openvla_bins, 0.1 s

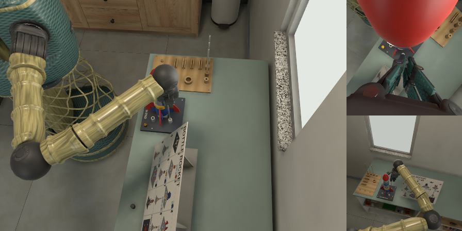R -22 -57 1183, 1 28 96, 97 -23 5, 7. Base. Camera 1236, -6 -47 -88

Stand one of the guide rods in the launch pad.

128 129 130 128 128 128 0 128 128 128
